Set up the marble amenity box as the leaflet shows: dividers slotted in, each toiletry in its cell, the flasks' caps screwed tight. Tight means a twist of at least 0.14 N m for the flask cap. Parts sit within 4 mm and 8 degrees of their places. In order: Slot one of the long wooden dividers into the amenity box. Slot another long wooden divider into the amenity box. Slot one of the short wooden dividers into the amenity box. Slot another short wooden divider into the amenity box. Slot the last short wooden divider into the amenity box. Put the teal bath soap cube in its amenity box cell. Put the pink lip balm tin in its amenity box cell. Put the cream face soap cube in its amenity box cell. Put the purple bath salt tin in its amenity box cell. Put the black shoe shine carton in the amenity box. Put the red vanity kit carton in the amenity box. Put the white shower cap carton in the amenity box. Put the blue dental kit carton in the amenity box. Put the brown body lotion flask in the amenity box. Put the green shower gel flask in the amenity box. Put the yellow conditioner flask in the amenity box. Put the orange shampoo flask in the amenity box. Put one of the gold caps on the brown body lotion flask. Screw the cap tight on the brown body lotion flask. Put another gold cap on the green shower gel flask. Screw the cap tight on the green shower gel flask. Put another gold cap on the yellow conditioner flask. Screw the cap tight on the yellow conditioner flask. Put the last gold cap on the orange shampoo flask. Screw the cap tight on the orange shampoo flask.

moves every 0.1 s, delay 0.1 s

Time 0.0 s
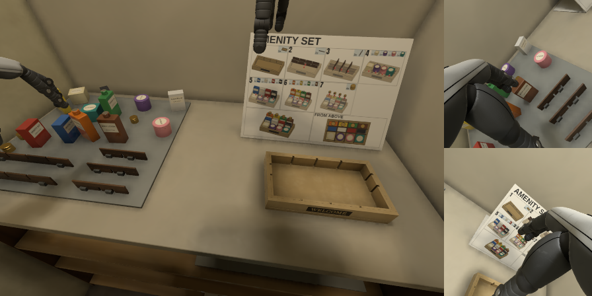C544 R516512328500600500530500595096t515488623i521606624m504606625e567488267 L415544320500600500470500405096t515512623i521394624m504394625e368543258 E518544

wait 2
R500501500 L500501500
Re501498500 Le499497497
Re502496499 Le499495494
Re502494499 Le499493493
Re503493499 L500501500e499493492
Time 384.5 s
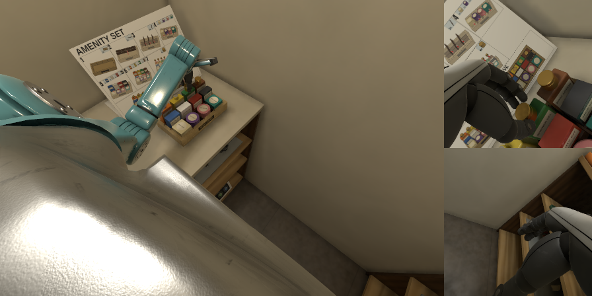C558 R579679204500600500593500537096t515488623i521606624m504606625e509586163 L466620400501600501564501423028t515475624i524432625m506432625e450591319 E540558

L503500499499443501500
L503500498499454501500
L503499498499475501500
hold
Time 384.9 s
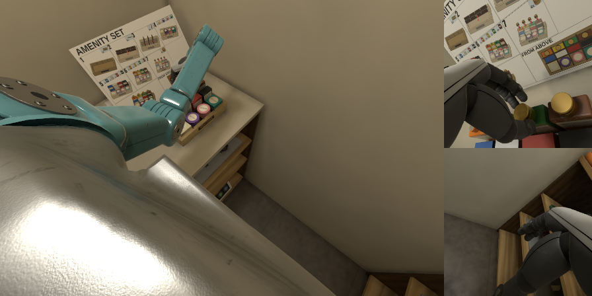C558 R579679204500600500593500537096t515488623i521606624m504606625e509586163 L466620400499600501599501483028t515475624i524431625m506432625e466583327 E540558

hold
L501500500
Lt500499500i500501500m500501500
L501500500499502499500t500496500i500504500m500504500
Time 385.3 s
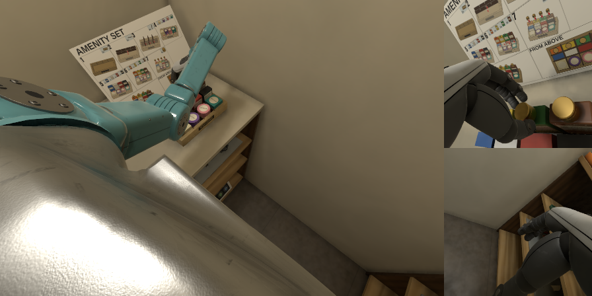C558 R579679204500600500593500537096t515488623i521606624m504606625e509586163 L466620400499600501599501486028t515475624i524431625m506432625e467582327 E540558

L500500500499505499500
L500500500499510499500t500497500i500504500m500504500
L501501500499516499500t500502500i500504500m500499500
L500501500500528499500i500504500
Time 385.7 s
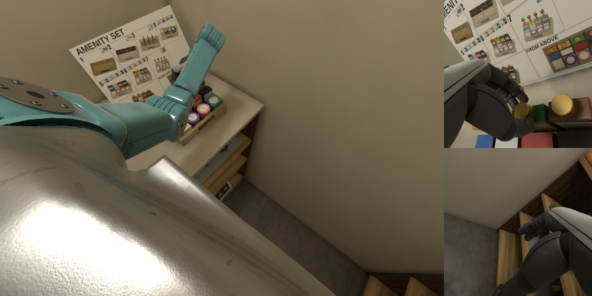C558 R579679204500600500593500537096t515488623i521606624m504606625e509586163 L467620400500600500597500476022t515472624i524436625m506435625e464585326 E540558

L500501500500540500500t501492498i499502499m500504499
L499500499500546500500t502483496i499505498m500509497e457517480
L499500499500547500500t502475492i498510496m500512495
L499500500500548499500i498511496
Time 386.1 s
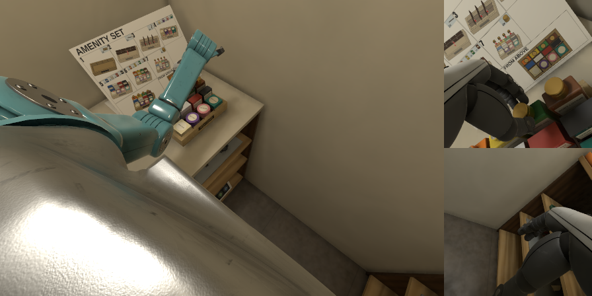C558 R579679204500600500593500537096t515488623i521606624m504606625e509586163 L466620400500600499569500427018t517469624i524437625m506436625e448591318 E540558

L499500500500548499500i498512496m499513495
L499499500500547499500t500478492
L499499500500545499500e458487496
L499499501501530499500
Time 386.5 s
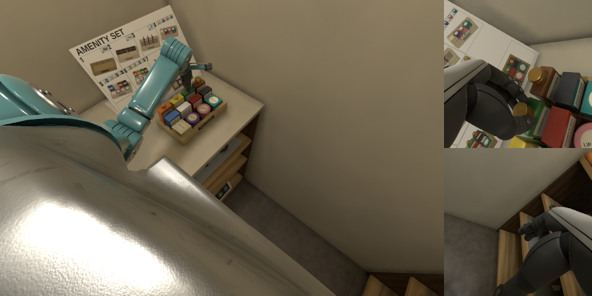C558 R579679204500600500593500537096t515488623i521606624m504606625e509586163 L466620399499600499508499400017t517469624i523438624m505437625e431590314 E540558

L499499501501513499500
Lt499480493i499510497m500510496
Lt498485495i499507498m501508497
hold
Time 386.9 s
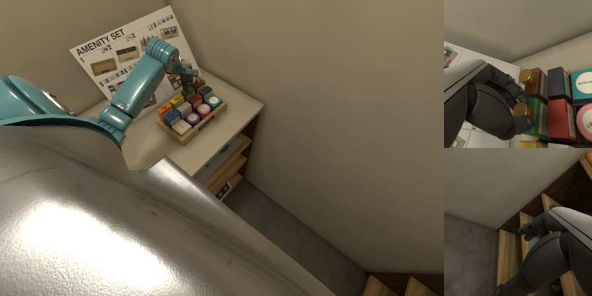C558 R579679204500600500593500537096t515488623i521606624m504606625e509586163 L466620399500600500488500401017t516469624i524438625m505436625e428588314 E540558

L500500500500504500500
L500500500500513500500
L499500501500521499500
L499499501500524499500t499483495m499510496
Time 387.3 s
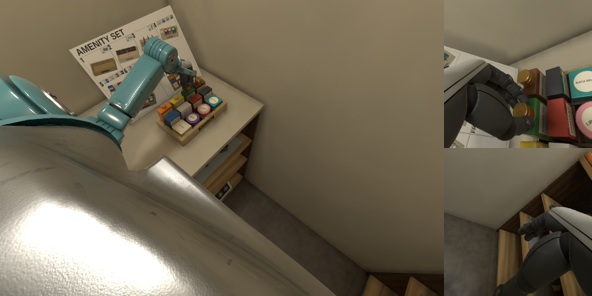C558 R579679204500600500593500537096t515488623i521606624m504606625e509586163 L466620399500600500476500403018t515470624i524438625m507436625e424586314 E540558

L499499500500524500500t500481493i499509497m499511495
L500499500500524500500t500482494i499508497m499510496
L500500500500524500500t499485495i499506498m500509496
L500500500500524499500
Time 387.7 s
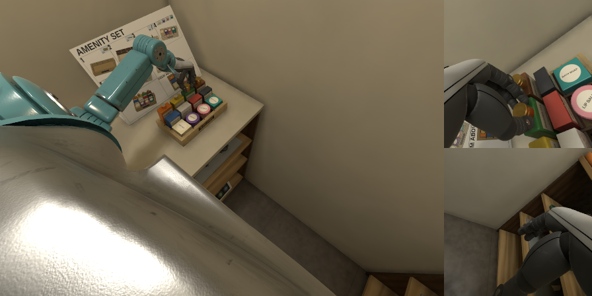C558 R579679204500600500593500537096t515488623i521606624m504606625e509586163 L466620399500600500444500417017t515469624i524438625m506436625e420581317 E540558

L500500500500524500500
L499499501500524500500t499483495i499507498
L499499501500524500500t498481494i499509498m500510496
L500499500500524500500t498478492i498510496m500511495
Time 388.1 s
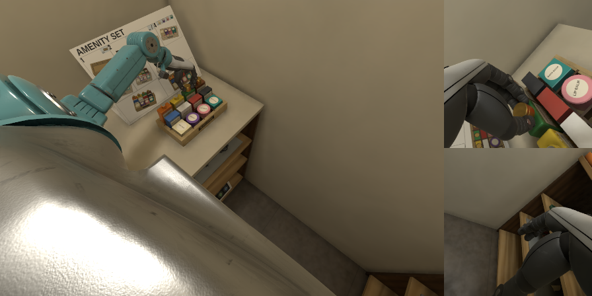C558 R579679204500600500593500537096t515488623i521606624m504606625e509586163 L466620400500600500420500440017t518469624i524438625m506436625e420577322 E540558

L500500500500525500500t497478492i498511496m499512495
L500500500500525500500t496478492
L500499500500525500500t495478492
L500499500500524500500
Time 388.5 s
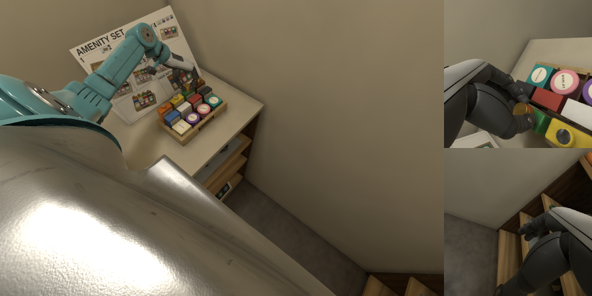C558 R579679204500600500593500537096t515488623i521606624m504606625e509586163 L466621400500600500404500472015t520468624i524439625m505438624e425573329 E540558

L500499501500524500500t492479492
L500500501500525500500
L500500500500522500500
L500499500500516500500t489479492
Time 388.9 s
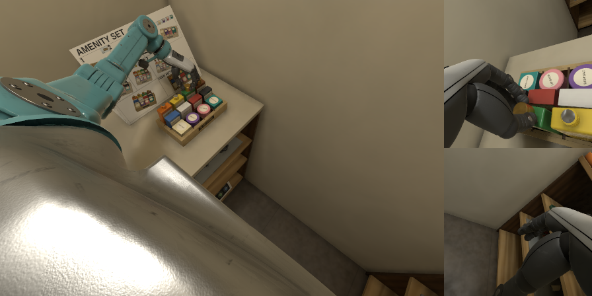C558 R579679204500600500593500537096t515488623i521606624m504606625e509586163 L466621400501600499400501505015t522468624i524438625m505438624e433567337 E540558

L500500500500499500500
hold
Lt486480491
hold
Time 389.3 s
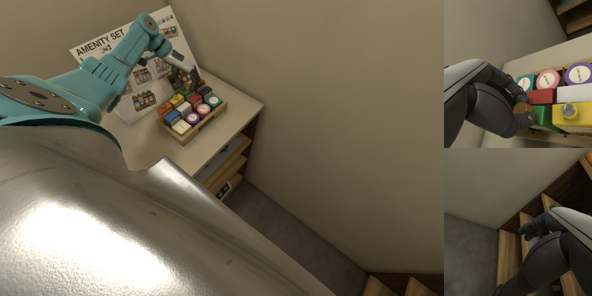C558 R579679204500600500593500537096t515488623i521606624m504606625e509586164 L466621400501600499400501507014t522467623i524438625m504438625e433567336 E540558

hold
Lt489483493i499509497m501509496
L500499500t495493498i499504499m501504498
L500498500t500501500i500499500m500499500
L500497500i500499500
L500491500t499502500i500499500m500498500
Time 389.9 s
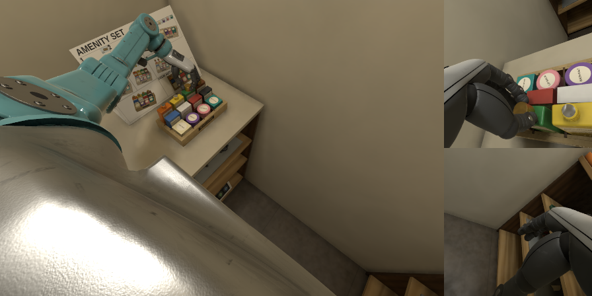C558 R579679204500600500593500537096t515488623i521606624m504606625e509586163 L466620400501600499400501507017t523469623i524436625m504437625e433567336 E540558

L499485498t499502500i500498500m500498500
L493481492t498504500i500496500m500496500
L485483484500499500500t496511501i500490500m501490500
L475490473500497500500t495510501
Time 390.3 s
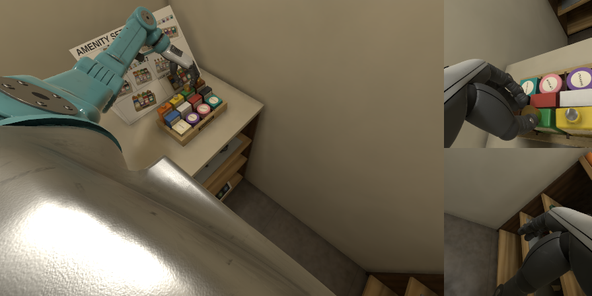C558 R579679204500600500593500537096t515488623i521606624m504606625e509586163 L464614398501600500400501507025t521472624i524433625m504433625e426567333 E540558

L468497464499495500500m501494500
L464501460499491499500t497503500m501498500e455513455
L464502459499487499500i500499500e462516449
L464503460499484500500e469517446
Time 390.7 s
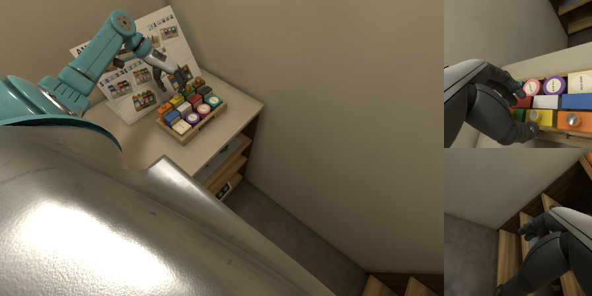C558 R579679204500600500593500537096t515488623i521606624m504606625e509586163 L451613383501600500400501497041t516481624i524425625m506425625e408572315 E540558

L465503462499482500500
L466504464499480500500t499500500
L468503466500479500500
L469503467500479501500
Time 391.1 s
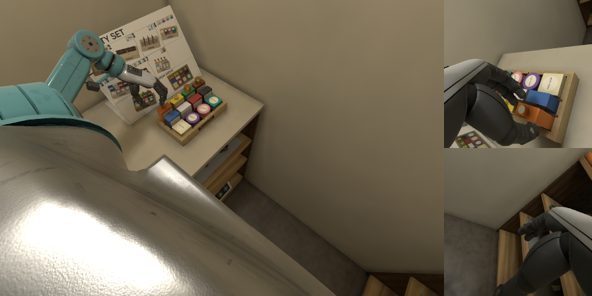C558 R579679204500600500593500537096t515488623i521606624m504606625e509586163 L437613367501600500404501471042t516481624i524425625m506425625e400579292 E540558

L469503466499480501500
L470503466499480500500
L470503467499480500500
L470503467499480500500
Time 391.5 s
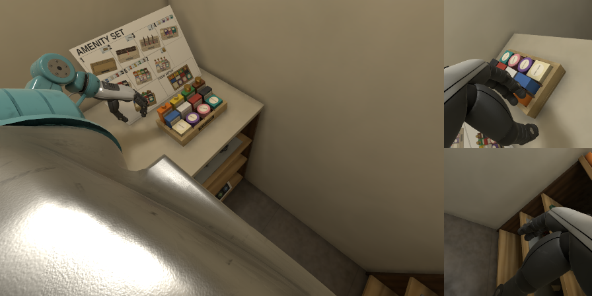C558 R579679204500600500593500537096t515488623i521606624m504606625e509586163 L424614353501600501417501444042t515481624i524425625m506425625e400582271 E540558

L470503466500481500500
L470503466500481500500
L470503466499480500500
L470502467499480500500
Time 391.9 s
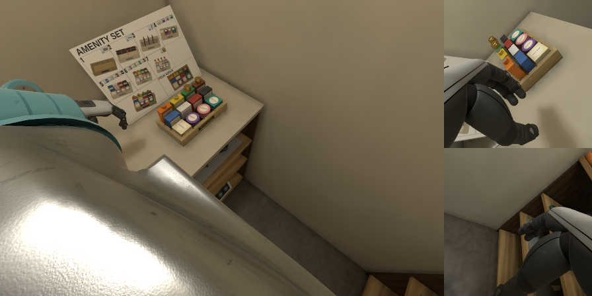C558 R579679204500600500593500537096t515488623i521606624m504606625e509586163 L412615339501600501436501423042t515481624i524425625m506425625e405582252 E540558

L470502467500480501500
L469503467500480501500
L469503466500480500500e521498470
L470503466500480500500e519494471
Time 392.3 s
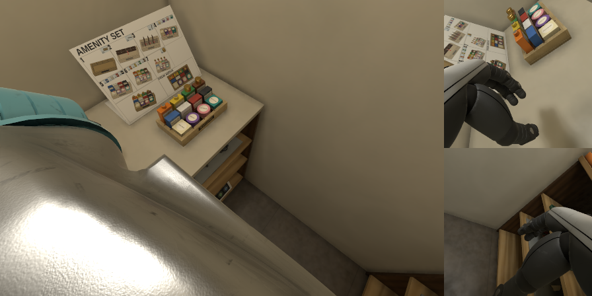C558 R579679204500600500593500537096t515488623i521606624m504606625e509586163 L399616325500600501462501408042t515481624i524425625m506425625e413581237 E540558

L471503467499480500500e510481467
L470502467499480500500e502468465
L469502466500480500500e500463467
L469502466500480500500e504467471
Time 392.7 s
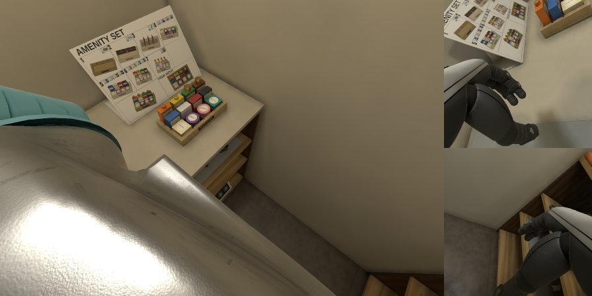C558 R579679204500600500593500537096t515488623i521606624m504606625e509586163 L387617311501600500490500401042t515481624i524425625m506425625e415570223 E540558

L470502467500480501500e510480479
L470502467500480501500
L470503467500480500500
L470503466500480500500
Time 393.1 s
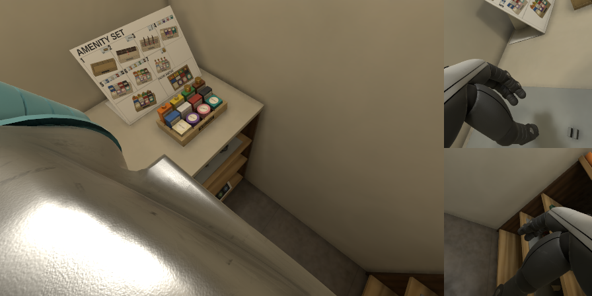C558 R579679204500600500593500537096t515488623i521606624m504606625e509586164 L374618297500600501519501402042t515481624i524425625m506425625e420564216 E540558

L470502466500480500500
L470502466499480500500
L470502467499480500500
L469502467500480501500e507505499
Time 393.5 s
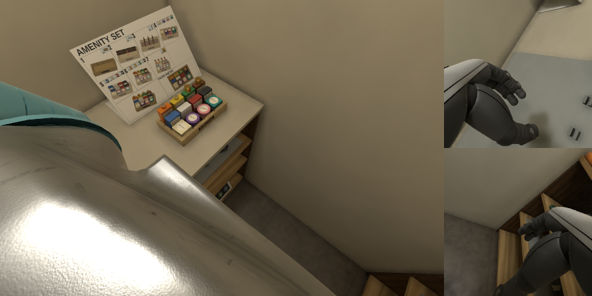C558 R579679204500600500593500537096t515488623i521606624m504606625e509586164 L362619283501600500546500411042t515481624i524425625m506425625e424563213 E540558

L470502467500480501500e507512503
L470503467500480500500e505510503
L470503467499480500500e501507504
L469502467499480501500e499510507
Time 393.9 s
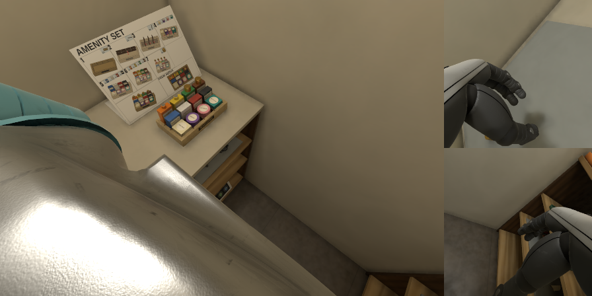C558 R579679204500600500593500537096t515488623i521606624m504606625e509586163 L349620269501600501570500428042t515481624i524425625m506425625e426566215 E540558

L469502467499480501500e499517512
L469502465500480500500e496521517
L467503463500480500500e492522521
L464503461499482501500e485518524
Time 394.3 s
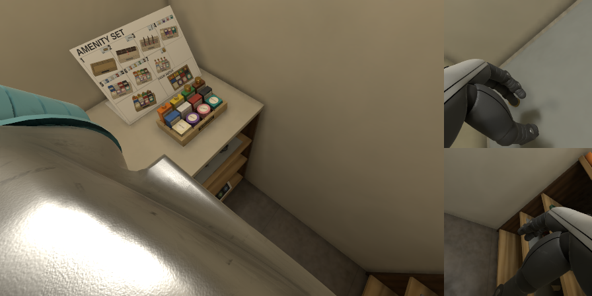C558 R579679204500600500593500537096t515488623i521606624m504606625e509586163 L336621254501600501587500451042t515481624i524425625m506425625e424574221 E540558

L462503459499484501500e478511526
L463502459499488500500e472503526
L466503462499493500500e468492520
L473503471
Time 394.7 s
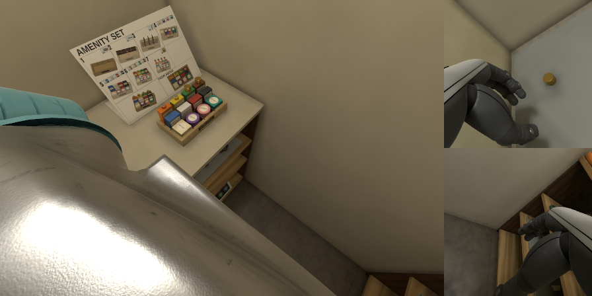C558 R579679204500600500593500537096t515488623i521606624m504606625e509586163 L321622237501600501596500470042t515481624i524425625m506425625e413575231 E540558

L481501481499499501500
L490499490
hold
hold
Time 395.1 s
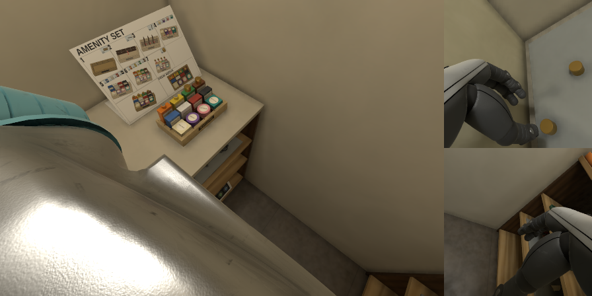C558 R579679204500600500593500537096t515488623i521606624m504606625e509586163 L314623230500600501596500472042t515481624i524425625m506425625e407571232 E540558

hold
L500501500
R500504500e499504502 L499504500e500499497
R500512500e498511505 L499511500e500501493
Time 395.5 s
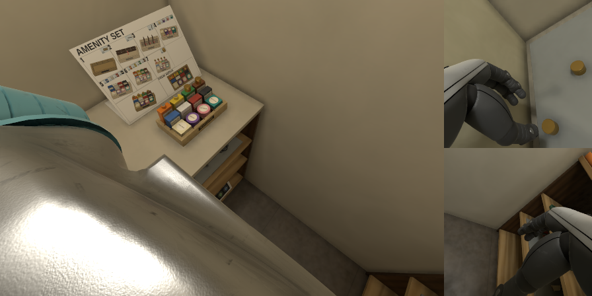C558 R579679204500600500593500537096t515488623i521606624m504606625e509586164 L314623230500600500596500472042t515481624i524425625m506425625e407570232 E540558

R500520500e498518506 L500518500e501505492
R500524500e499521506 L500523500e500509494
R500523500e499521505 L500523500e500510497
R500518500e498519504 L500519499e499509498
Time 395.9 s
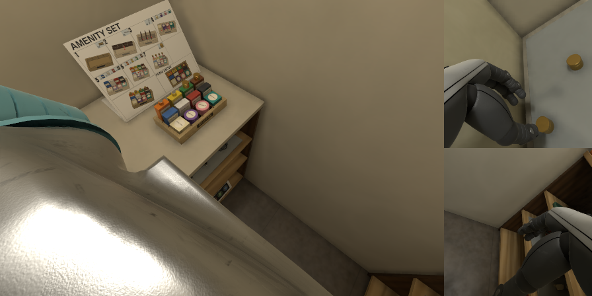C558 R578680202500600500593500537096t515488623i521606624m504606625e507587165 L313623229500600500596500472042t515481624i524425625m506425625e405566228 E540558

R501510501e498511503 L500512500e499504497
R500503500e499504502 Le500499498
L500500500
hold
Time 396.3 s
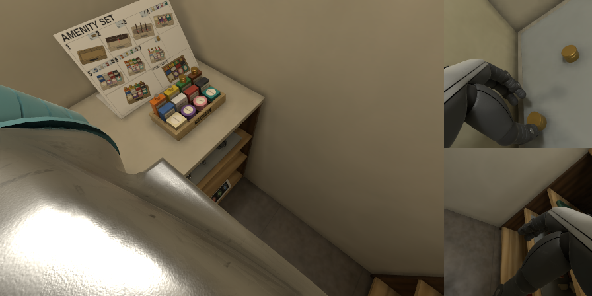C558 R577678202500600500593500537096t515488623i521606624m504606625e506585164 L312622228500600500596500472042t515481624i524425625m506425625e404562227 E540558

hold
hold
L501505500t500496500i500503500m500504500
L502510499499500501500t500495500i500504500m500505500
L502514498t500495500i500504500e502511506
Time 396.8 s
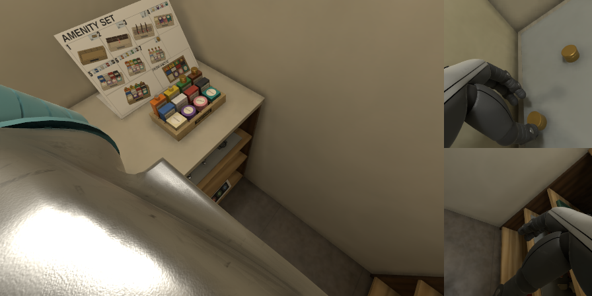C558 R577679202500600500593500537096t515488623i521606624m504606625e506585165 L313624228500600500596500472038t515480624i524427625m506427625e405563227 E540558

L502516498t500496500i500504500m500505500
L501516500t500496500i500504500m500505500
L501512500t500496500i500504500m500505500
L500506500t500496500i500504500m500505500
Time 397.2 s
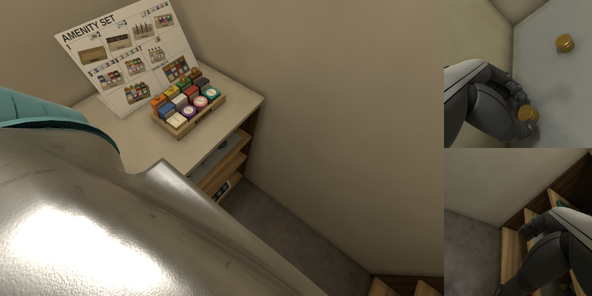C558 R577679202500600500593500537096t515488623i521606624m504606625e506585165 L313630227499600500596500472027t515474624i524432625m506433625e404566230 E540558

Lt500496500i500504500m500505500
Lt500499500i500504500m501500500
Lt500501500i500504500m500499500
Li500504501
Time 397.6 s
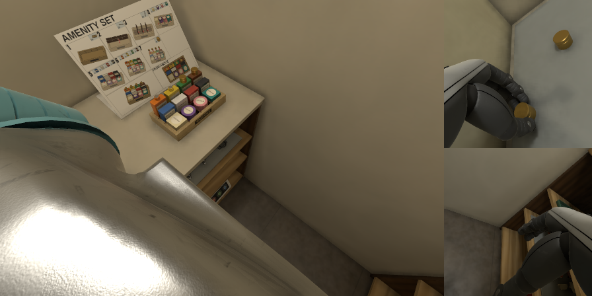C558 R577679202500600500593500537096t515488623i521606624m504606625e506585165 L313631227499600499596501472022t515473625i524436625m506436626e404566230 E540558

Lt500496499i499501500m500502499
Lt501488497i499503498m500505498
Lt501487497m500505498
Lt501491498
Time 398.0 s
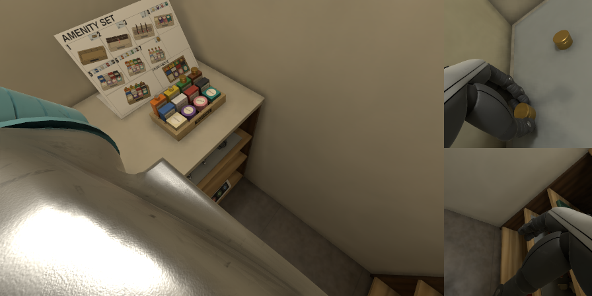C558 R577679202500600500593500537096t515488623i521606624m504606625e506585165 L313631227499600499596501472019t515471624i524437625m506436625e404566230 E540558

Lt500490498i499505499m500506499
Lt501489497i499506499m500506498
hold
hold
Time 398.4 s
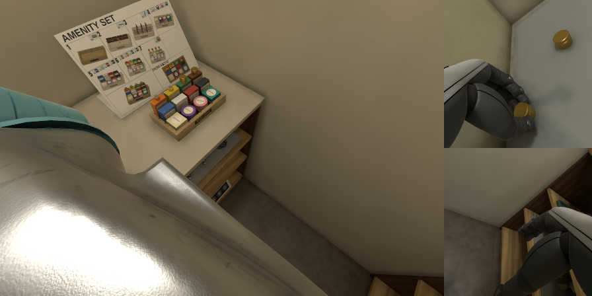C558 R577679202500600500593500537096t515488623i521606624m504606625e506585165 L313631227499600499596501472019t515470624i524437625m507436625e404566230 E540558

hold
hold
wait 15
R501498500e502498496 L500498500
R501491501e507491489 L500492500e499489497
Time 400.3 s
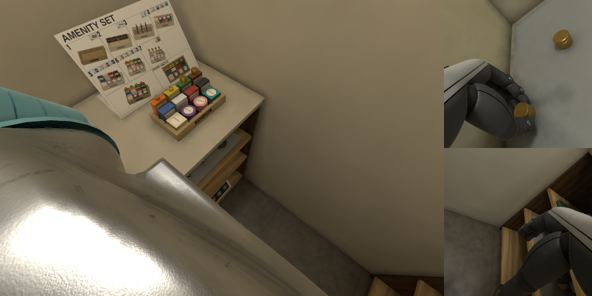C558 R577679202500600500593500537096t515488623i521606624m504606625e506585164 L313631227499600499596501472019t516470624i524437625m507436625e404566230 E540558

R501483500e511483483 L500484500e499479493
R500478500e513477480 L500478500e500473491
R499477500e513476480 L500477500e500473491
R499479500e509479487 L500478500e500475492
